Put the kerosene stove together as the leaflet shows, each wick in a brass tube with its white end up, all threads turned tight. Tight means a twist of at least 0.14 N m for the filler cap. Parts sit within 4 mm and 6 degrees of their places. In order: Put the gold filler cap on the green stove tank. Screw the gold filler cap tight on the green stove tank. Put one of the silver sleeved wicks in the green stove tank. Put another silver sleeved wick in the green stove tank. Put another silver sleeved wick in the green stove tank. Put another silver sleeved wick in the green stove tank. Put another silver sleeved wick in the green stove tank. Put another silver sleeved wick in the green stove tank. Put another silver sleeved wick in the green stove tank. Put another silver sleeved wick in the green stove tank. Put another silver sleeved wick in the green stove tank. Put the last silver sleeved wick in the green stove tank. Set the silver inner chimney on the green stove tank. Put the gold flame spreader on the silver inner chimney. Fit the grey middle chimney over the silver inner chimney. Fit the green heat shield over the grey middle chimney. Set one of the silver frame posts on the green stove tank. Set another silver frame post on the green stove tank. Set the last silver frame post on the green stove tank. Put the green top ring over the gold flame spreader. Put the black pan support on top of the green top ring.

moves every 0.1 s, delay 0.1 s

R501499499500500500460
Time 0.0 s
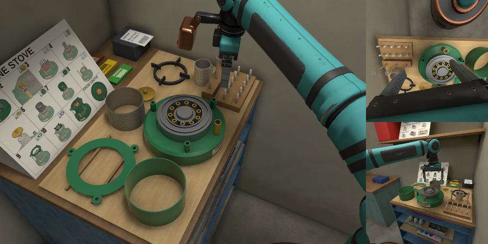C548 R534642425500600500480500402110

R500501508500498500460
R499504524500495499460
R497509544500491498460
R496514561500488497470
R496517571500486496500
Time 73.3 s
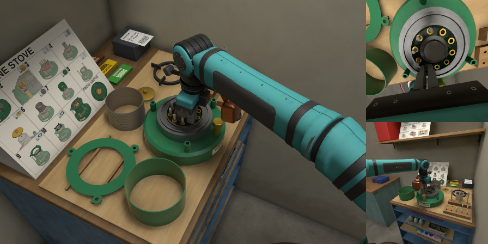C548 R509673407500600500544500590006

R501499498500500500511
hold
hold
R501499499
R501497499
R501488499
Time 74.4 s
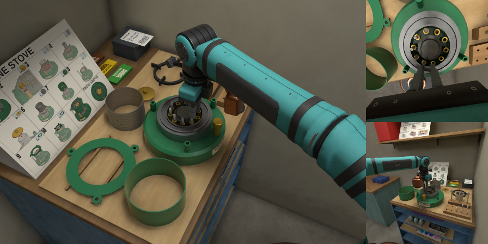C548 R512667410500600500544500590017

R548502554
R551506556
R552510556
R552513556
R551516556
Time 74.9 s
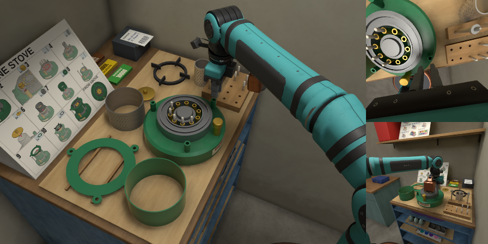C548 R530667431499600499544501590017

R550519556
R549522554
R546525550
R537528540
R526530528
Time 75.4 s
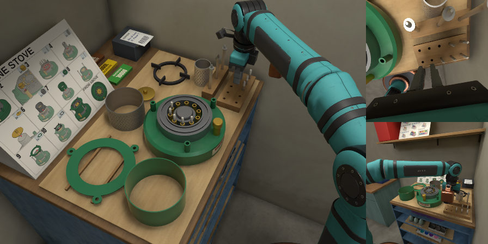C548 R550676454499600499544501590017

R515529515
R507527506
R503517501
R501509499
R501502499501500500500
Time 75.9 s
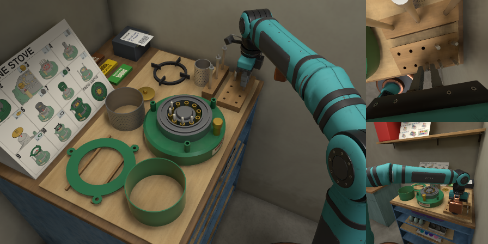C548 R557687462500600499544501590017

hold
hold
hold
R501498499500500500483
hold
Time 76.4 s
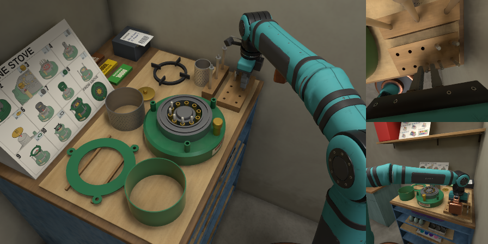C548 R557688462500600500544500590016

hold
R500499499
R500492499
R500479499
R498464497
R493452494
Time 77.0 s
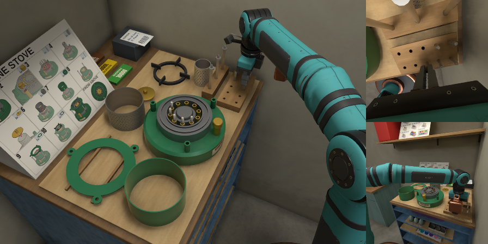C548 R557685462500600500544500590006

R480449486
R463451476
R448457467
R439463461
R435470458
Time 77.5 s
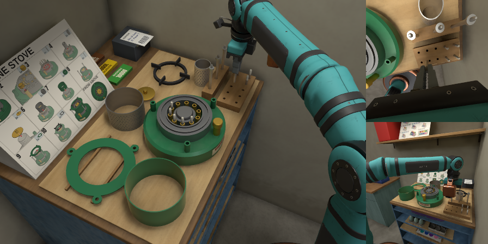C548 R544666454500600500544499590006

R432475457
R431481457
R430485456
R432491457
R437499460
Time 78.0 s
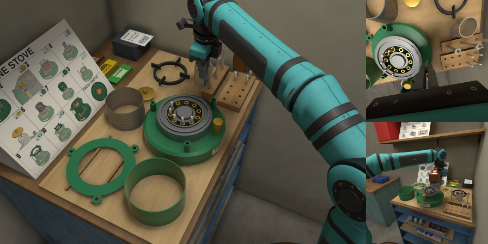C548 R516657437501600501544499590006

R451507468
R469515479
R485516488
R494512495
hold
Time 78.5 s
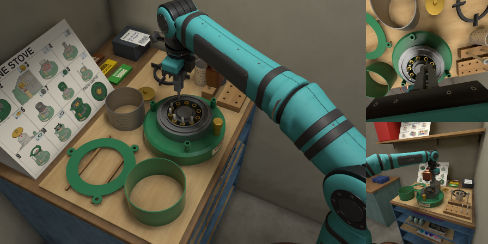C548 R500661427500600500544500590006

hold
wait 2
R501501499
R501505499
R501508499
R501512499
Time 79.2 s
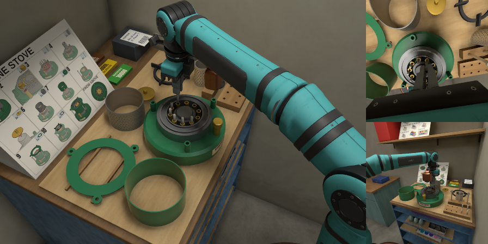C548 R499663427500600500544500590006

R501517499
R501521499
R501521499
R501518499
R501512498
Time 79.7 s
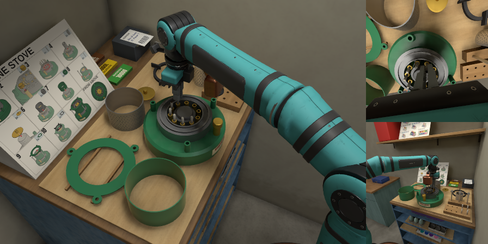C548 R499670427500600500544500590006

hold
hold
hold
R501500499500500500511
hold
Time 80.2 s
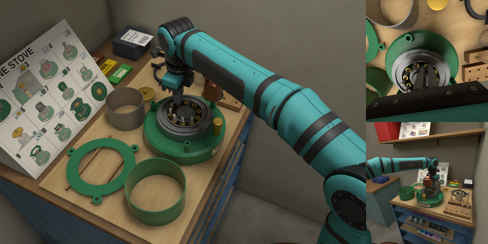C548 R499673427500600500544500590006

hold
hold
R501491499
R501479499
R506468503
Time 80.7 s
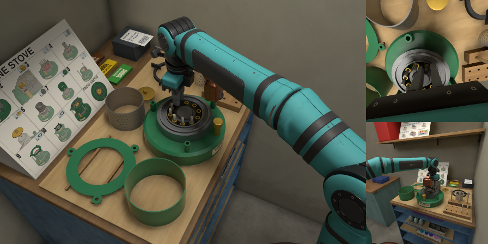C548 R499673427500600500544500590017

R514464512
R528468524
R542475538
R553484547
R558492552
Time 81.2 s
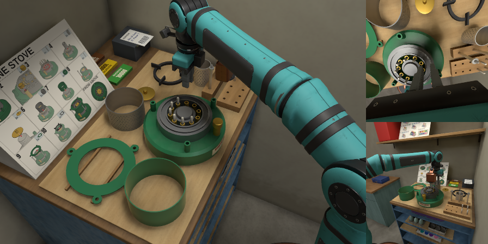C548 R509661436499600500544500590017

R560499553
R560504554
R560510553
R560516553
R557524550
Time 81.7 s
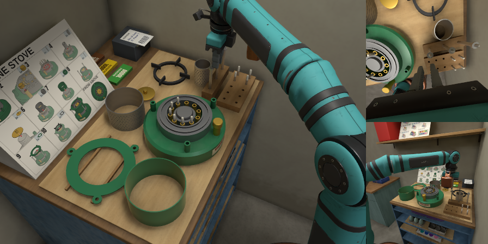C548 R533661458499600500544501590017

R552534546
R541543536
R526551523
R514551511
R506544503
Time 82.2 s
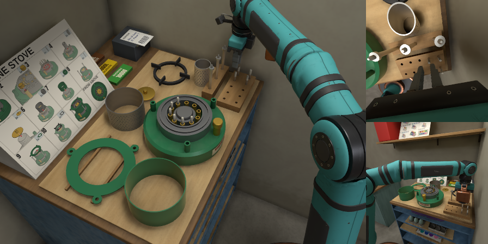C548 R550678474499600500544501590017

R503530500
R501516499
hold
hold
hold
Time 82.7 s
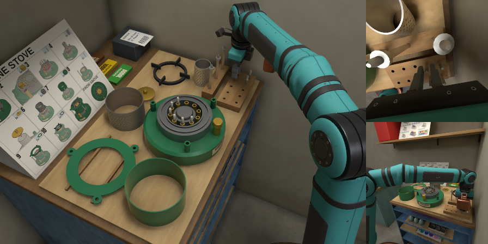C548 R551688475500600500544500590017

hold
R501499498500500500483
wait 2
R501498499
R501492499
R501480499
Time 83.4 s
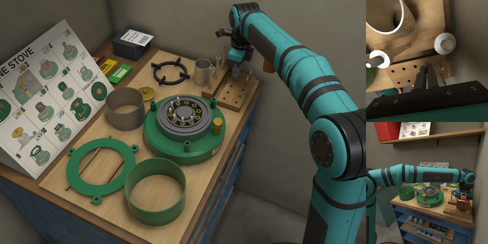C548 R551688475500600500544500590006

R500467497
R498456494
R491453484
R482453469
R473458453
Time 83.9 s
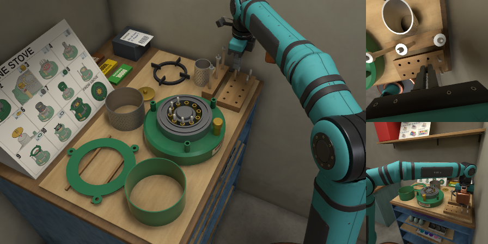C548 R550676473500600500544500590006

R467463443
R465470438
R464475435
R463479434
R462483433
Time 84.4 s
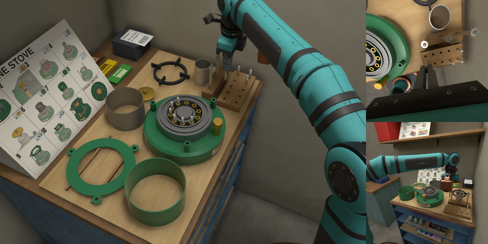C548 R537662451500600501544499590006

R461486432
R461490432
R463496435
R467502442
R475509455
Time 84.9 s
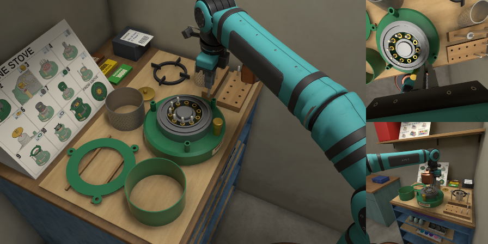C548 R521656424500600501544499590006

R485515472
R493515486
R498511494
R499505497
hold
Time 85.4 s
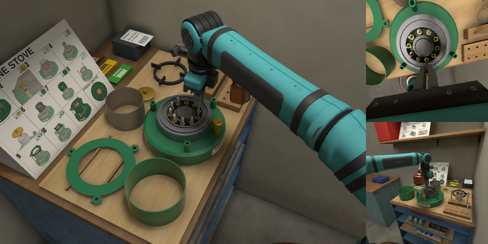C548 R514661412500600500544500590006

hold
hold
R501502499
R501505499
R501508499
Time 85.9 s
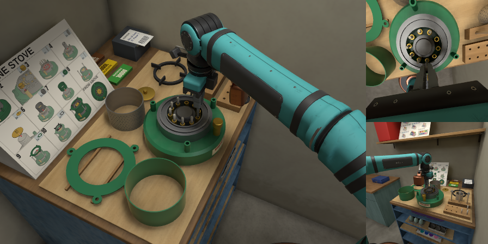C548 R514662412500600500544500590006

R501511499
R501516499
R501521499
R501522499
R501519499
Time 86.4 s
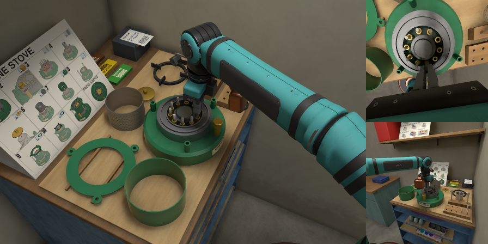C548 R514669412500600500544500590006

R501512499
hold
hold
hold
R501499499500500500511
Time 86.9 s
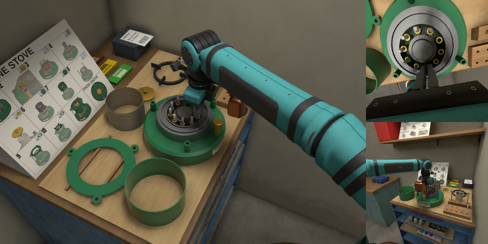C548 R514673412500600500544500590006

hold
hold
hold
R500493499
R500483499
R505476505
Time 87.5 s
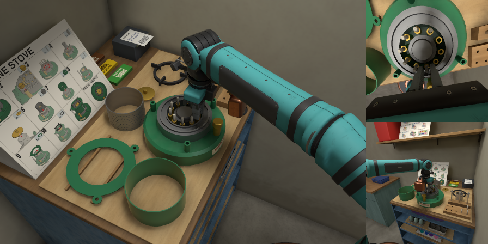C548 R514673412500600500544500590017

R515475515
R526482530
R538491544
R545499553
R549504557
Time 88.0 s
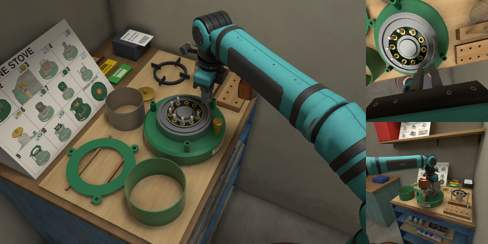C548 R523665423499600500544500590017

R550508559
R551511559
R550515559
R550517558
R549520557
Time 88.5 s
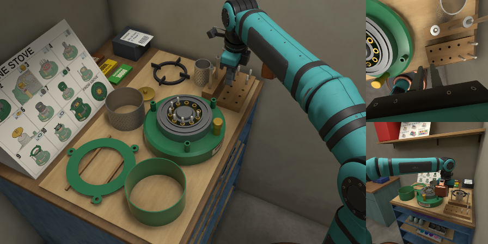C548 R543670448499600499544501590017

R548524555
R541527548
R531529536
R520529522
R511528511
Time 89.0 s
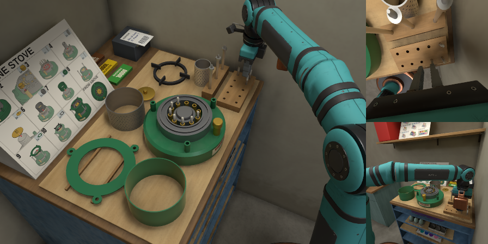C548 R559681468499600499544501590017

R505522503
R502514500
hold
hold
hold
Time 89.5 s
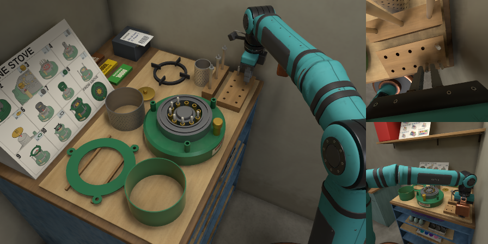C548 R561688470500600500544500590017

hold
R500498499500500500483
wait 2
R501499499
R501491499
R501478499
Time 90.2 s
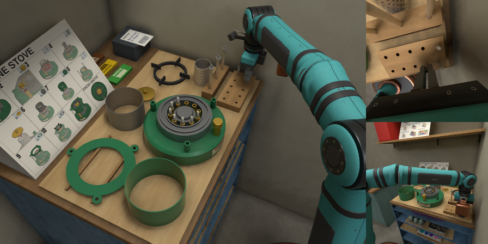C548 R561688470500600500544500590006

R498463497
R493452493
R480449484
R465451471
R451457460
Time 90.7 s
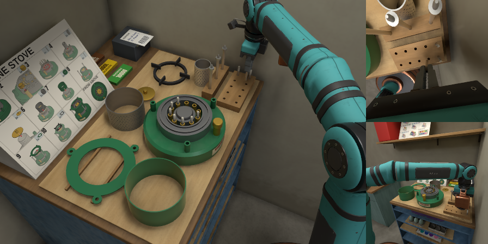C548 R559675468500600500544500590006

R442463453
R438470451
R436476450
R435481449
R434485448
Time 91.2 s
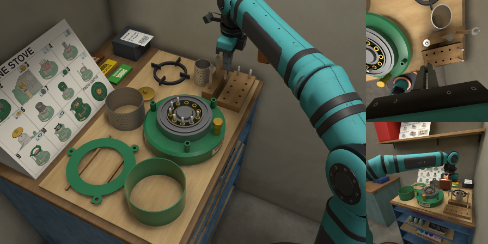C548 R535660450500600501544499590006

R436492449
R441499453
R453507462
R470515475
R485516487
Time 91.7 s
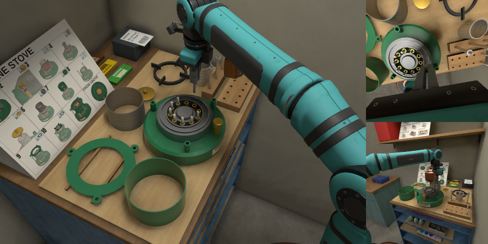C548 R510657431500600501544499590006

R494512494
hold
R500501498
hold
hold
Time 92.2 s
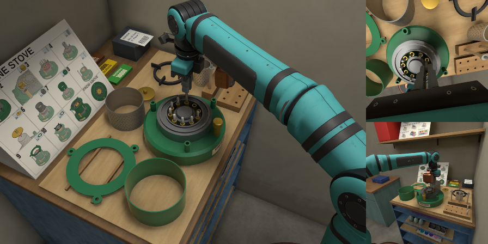C548 R506662428500600500544500590006

hold
R501501499
R501505499
R501508499
R501512499
R501516499
R501521499
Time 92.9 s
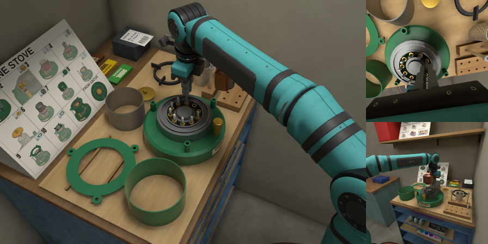C548 R506665428500600500544500590006

R501522499
R501518499
R501511499
hold
hold
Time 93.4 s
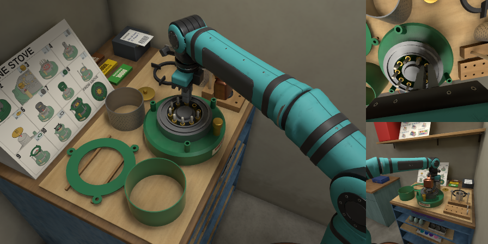C548 R506673428500600500544500590006

hold
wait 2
R501499499500500500511
hold
hold
R500499498
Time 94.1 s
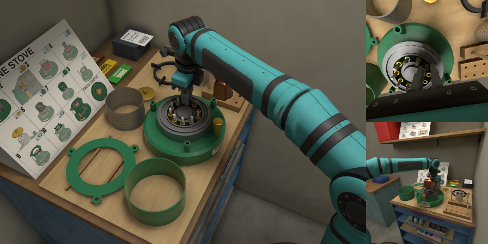C548 R506673428500600500544500590017

R500493498
R501482499
R507473506501502502500
R518469519503505505500
R531473533505510508500
